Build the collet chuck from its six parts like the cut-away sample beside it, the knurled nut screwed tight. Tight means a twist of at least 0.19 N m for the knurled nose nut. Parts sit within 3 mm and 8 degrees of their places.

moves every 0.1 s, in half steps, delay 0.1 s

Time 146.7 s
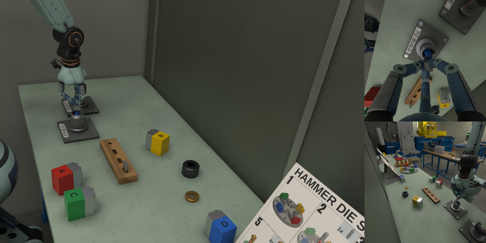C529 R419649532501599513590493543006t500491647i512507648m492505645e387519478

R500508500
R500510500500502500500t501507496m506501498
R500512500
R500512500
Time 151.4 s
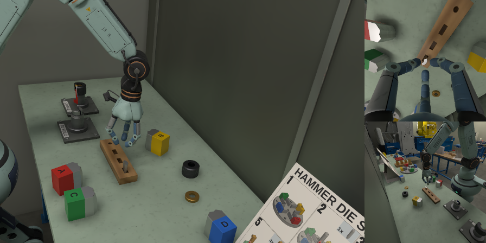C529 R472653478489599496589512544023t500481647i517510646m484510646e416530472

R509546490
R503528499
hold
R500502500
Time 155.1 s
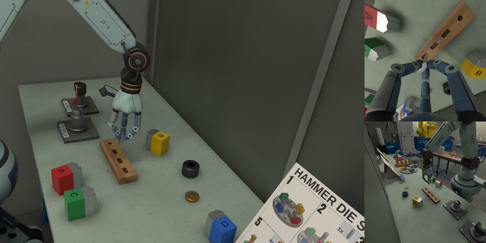C529 R469645483491599492576513564006t500488647i509506645m491506646e412527473

R417492589499418502500i496493497m505492495
R414498590499414502500
R417500589501416503500
R416502593501414503500
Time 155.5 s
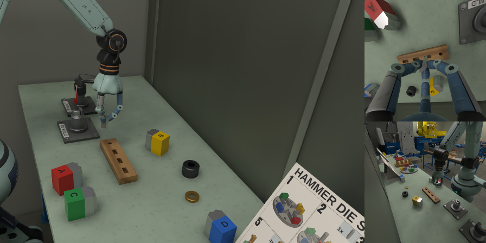C529 R451643502497599487524514596006t500488647i509506645m491506645e399522477

R417502589501418503500t500511495i497493498m505492497
R416500591501416503500
R417500589501418503500
R419502590501418503500
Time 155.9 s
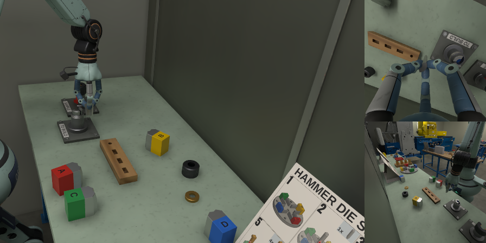C529 R432643521506599487462514592007t500488647i510506646m491506646e391520480

R426508579501426503500
R436514568501436503500t500511494i497493497m504491496
R457520549501456503500
R476526528502474501500
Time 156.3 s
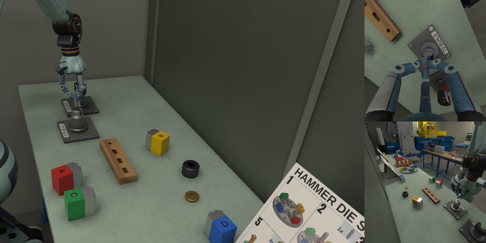C529 R419645536511599490425514564007t500487647i510506646m491506646e388520485

R490522512502488501500
hold
hold
R500500500
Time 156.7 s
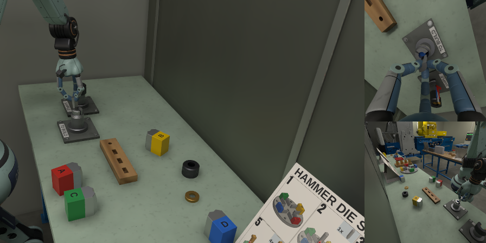C529 R415648540511599492417514554007t500487647i510505646m491505646e388521489

R499502502501502503500
R497504501
R498508499502502501500
R498510499
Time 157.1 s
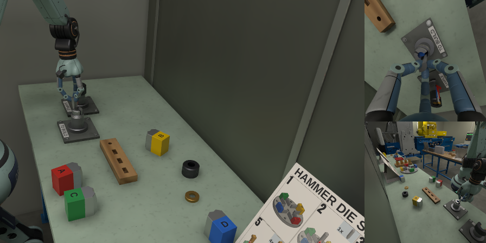C529 R415649540510599493418512555007t500487647i510505646m491505646e389522489

R498510499
R500510500
R500512500
R500512500
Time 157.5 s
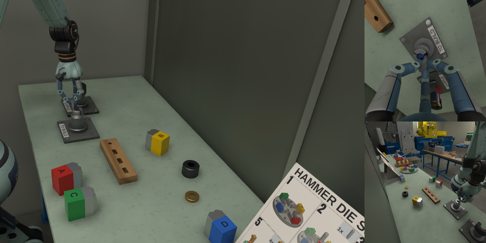C529 R415652540510599494418512556007t500487647i510505646m491505646e389522490

R500510500
R500510500
R500512500
R500512500
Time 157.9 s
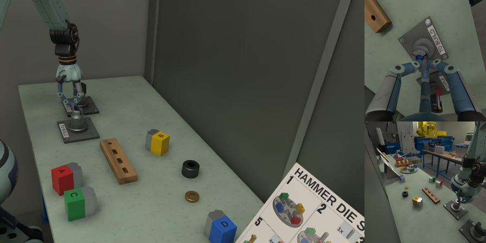C529 R415654540510599493418512556007t500487647i510505646m491505646e390523492

R500510500
R500510500
R500510500
R500512500
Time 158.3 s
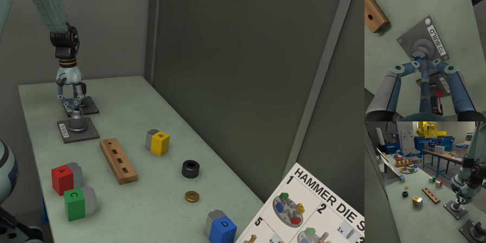C529 R415657540510599493418512556007t500487647i510505646m491505646e391524494

R500512500
R500510500
R500510500
R500510500
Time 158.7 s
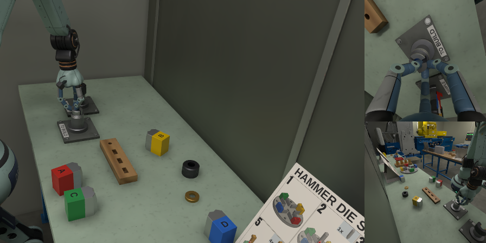C529 R415659540510599493418512556007t500487647i510505646m491505646e392525496

hold
R500500500
hold
hold
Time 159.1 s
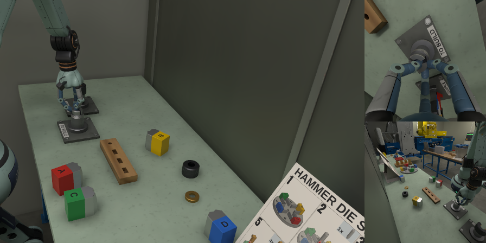C529 R415660539510599493418512556007t500488646i510505646m491505646e392525496

hold
hold
hold
R499500502t500508496i498495498m503495497
R499498502t500502499i500499499m501499499
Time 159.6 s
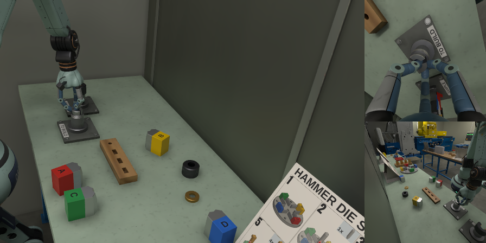C529 R415660539510599493418512556007t500487646i510505646m491505646e392525496

Rt500499500i501501500m499501500
Rt500498500i502501500m497501500
Ri502501500
hold
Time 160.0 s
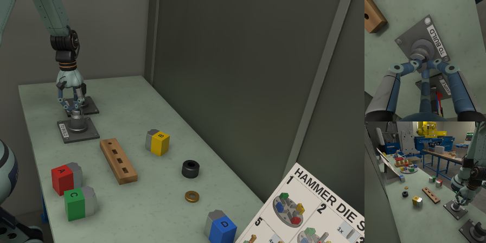C529 R415659540510599493418512556010t500485647i511506646m490506646e392525496

hold
R503478499t500488499i510506500m489506500
R509456492500502500500t500478499i520511501m480512501
R537454470499510502500t500479500
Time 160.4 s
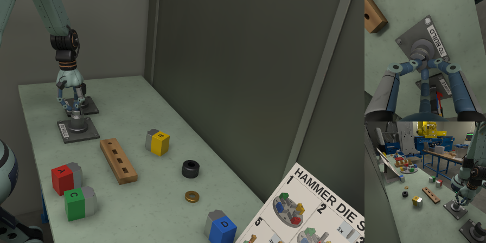C529 R415658540510599494418512556017t500482647i514508646m486507646e392525495

R567464448499518502500t500489500
R588478434501524503500t500498500i505503500
R596492430501526503500
R598500429501526503500
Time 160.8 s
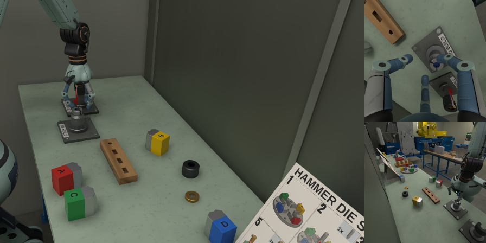C529 R428650530508599493425510565057t500462646i531518647m468518647e392521485

R598500429500526500500
R600500425500526500500
R597500426502526501500
R600500425502528501500
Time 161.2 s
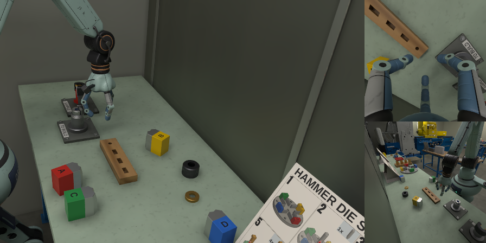C529 R449649515505600494439508579058t500463646i532518647m468518647e399523482

R599502427500526500500
R599502427500526500500
R599502427500526500500
R602502425500526500500
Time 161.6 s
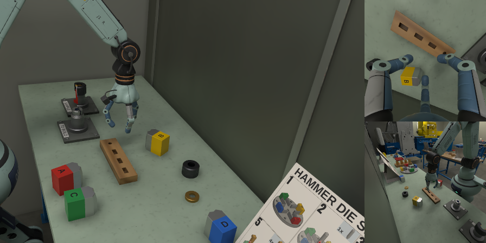C529 R471649499502600495455505589058t500463646i532518647m468518647e410527478

R602502425503528499500
R599500427503528499500
R598500429501526498500
R599502427501526498500
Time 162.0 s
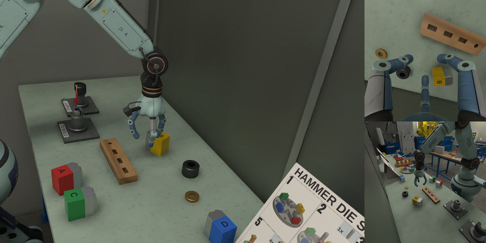C529 R490649484500600497472503596058t500463646i532518647m468518647e423535473

R599502427503526499500
R599506427503526499500
R594516429503524499500
R582546440503522499500
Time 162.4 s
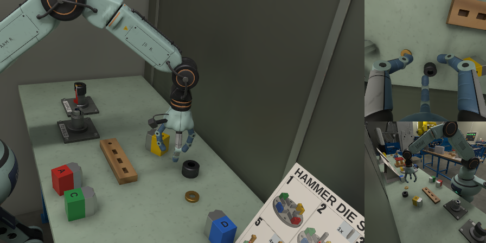C529 R511650469500600499491501600058t500463646i532518647m468518647e437547466

R565572454501518498500
R538582472501510498500
R516580488
R505564497
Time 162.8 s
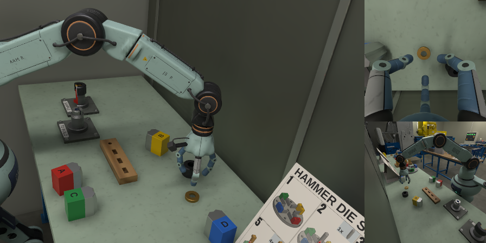C529 R528663456499600500507500600058t500463646i532518647m468518647e449565461

R501544503
R499522502
hold
hold
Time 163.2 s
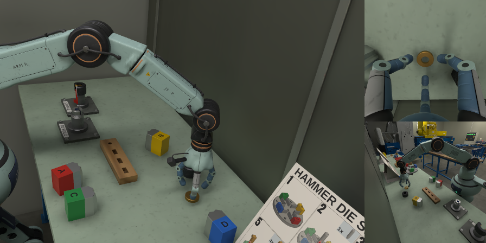C529 R529673456500600500507500600058t500463646i532518647m468518647e451570460

hold
R500518500
R500534500
R501536503
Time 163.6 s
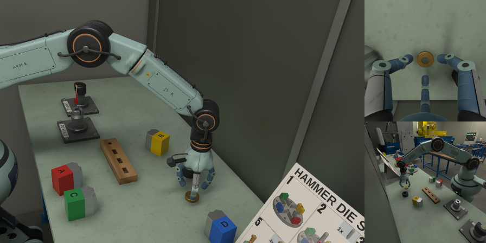C529 R529674456500600500507500600058t500463646i532518647m468518647e452571460

R501526503
R500516500
hold
hold
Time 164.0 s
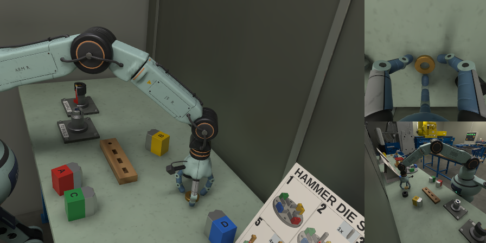C529 R529680456500600500507500600057t500463646i532518647m468518647e453574460

Rt500511500i489494500m511494500
hold
Rt500508500i493496500m507495500
Rt500502499i496498498m504498498
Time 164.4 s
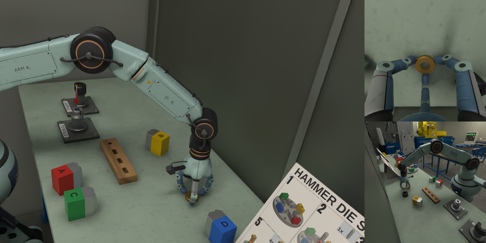C529 R529680456500600501507499600048t500469647i528516647m472517647e453574460

Rt500505497i493495496m507496496
Rt500507497i490494496m510494496
Ri491494496
Rm508495497
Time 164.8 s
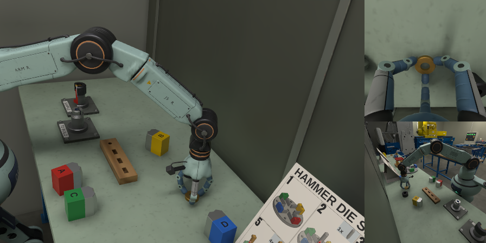C529 R529680456500600500507500600039t500472646i524514646m476514646e453574460

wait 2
R500478500
R498450499
R495418503
R491396508500498500500
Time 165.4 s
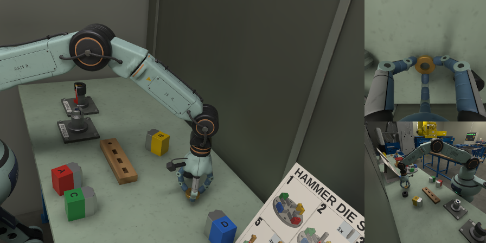C529 R529675456500600500507500600039t500472646i524513646m476514646e452571460

R478386516500490500500
R462394528499484502500
R437424547499474502500
R417458564499464502500
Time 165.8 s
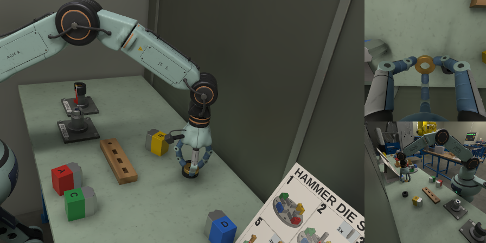C529 R524652460500600500500500600039t500472646i524513646m476514646e443555463

R403480574499458502500
R400494575499458502500
R398500575501458503500
R401500573501458503500
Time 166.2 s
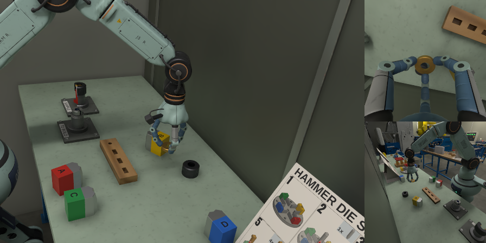C529 R504647474500600499472501596039t500472646i524513646m476513646e429539470

R400500575502458501500
R400500575500458500500
R401500573499458502500
R402500571501458503500
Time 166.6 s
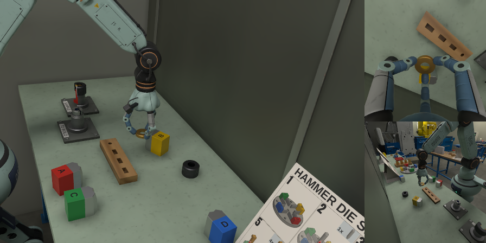C529 R482647490501600500443501582039t500472646i524513646m476513646e415530475

R401500573501458503500t500507497i492494497
R401500573501458503500
R402500576501458503500
R403500574501458503500
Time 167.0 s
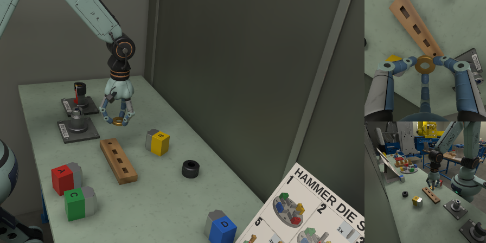C529 R460647506501600500420501560039t500472646i524513646m476514646e403524478

R401500573501456503500
R403500572502458501500
R405500575502458501500
R408504571501462503500
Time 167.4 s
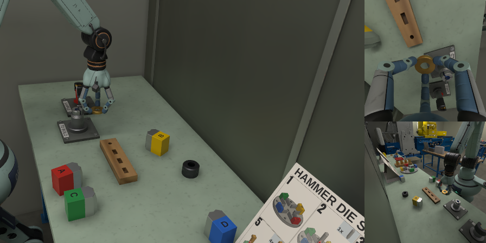C529 R439647522501600500405501532039t500472645i524513646m476514646e394521481

R422514561501468503500
R436522549501472503500
R461530531501482503500
R482530517501492503500
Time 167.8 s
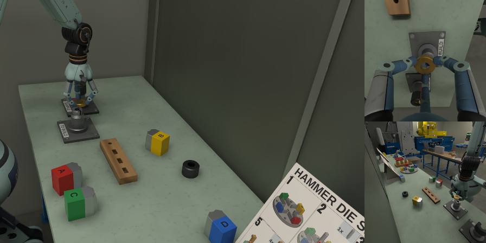C529 R421649535501600500400501507039t500472645i524513646m476514646e391521485

R496518507
R499506502
hold
hold
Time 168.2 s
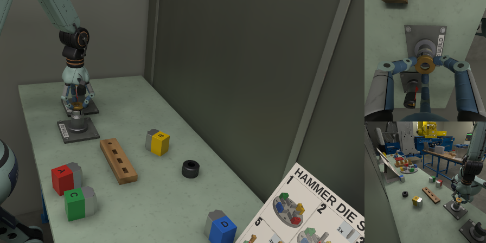C529 R419654537500600500400500503039t500472645i524513646m476514646e393523489

hold
R501502498
R501506498
R501508498
R500510500
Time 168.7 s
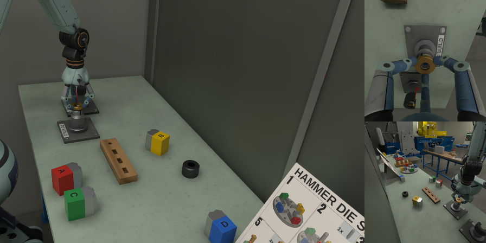C529 R419654537500600500400500503039t500472645i524513646m476514646e393523489

R500512500
R500512500
R500510500
hold
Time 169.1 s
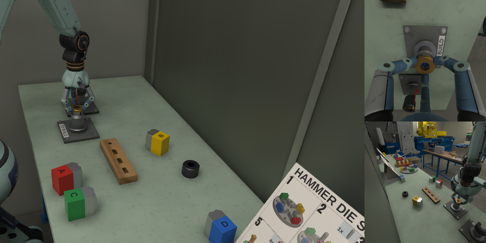C529 R419657537500600500400500503039t500472645i524513646m476514646e394524491

R500498500
hold
R500500500
hold
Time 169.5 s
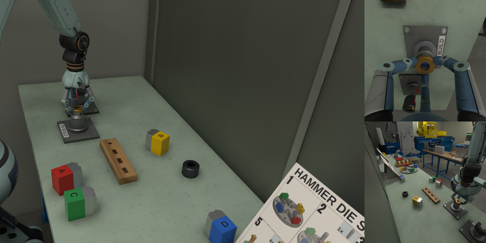C529 R419657537500600500400500503039t500472645i524513646m477514646e394524491

hold
Rm507494498
Rt500505499i495496498m504496499
Rt500501500i499499500m501499500
Rt500499500i501501500m499501500
Rt500497500i503502500m497502500
R500500500
Rt500498500
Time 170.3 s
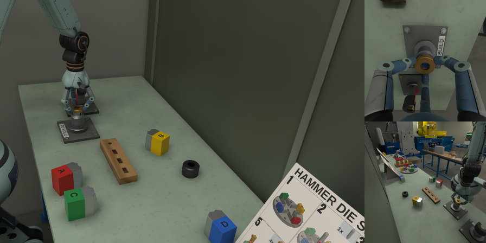C529 R419657537500600500400500503043t500470646i526514646m475514646e394524491

Ri502502500m498502500
Rt500498500i502502500m497502500
hold
Rt500498501
Ri501501501
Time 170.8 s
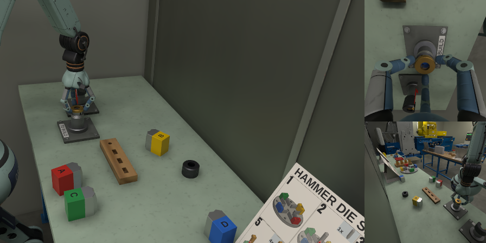C529 R419657537500600500400500503051t500467646i529517646m471517646e394524491

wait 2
R505478497t500492500i507504500m492504500
R515460492500502500500t500491500i508504500
R547464477501508498500
R581478463500512500500
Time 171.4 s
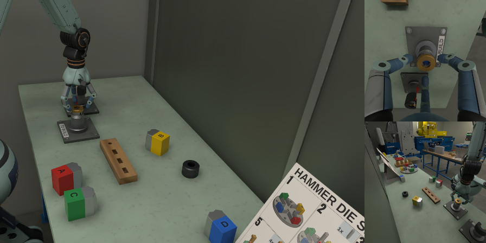C529 R420654537500600500400500504060t500462647i533519647m467519646e393522488

R601488455498514499500
R608496451498514499500
R609500447498514499500
R609502447498516499500
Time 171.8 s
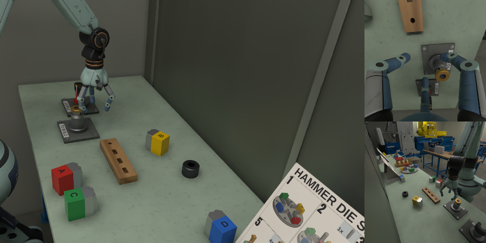C529 R441649527500600500401499514070t500457647i538521647m463521646e398523484

R611500449499516497500
R611500449499516497500
R611500447499516497500
R609502449499516497500
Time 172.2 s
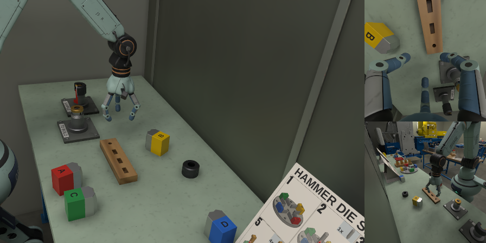C529 R465649516499600500403499526070t500457647i538521647m463521646e409528483

R613502448499516497500
R611500449500514500500
R611500449500516500500
R611502449499516497500
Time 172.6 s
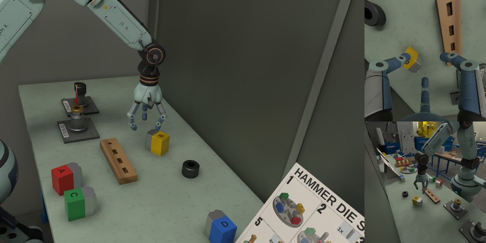C529 R489649505499600500407499536070t500457647i538521647m463521646e422536481

R609502449499516497500
R609504449499516497500
R606518450499514497500
R594536457499512497500
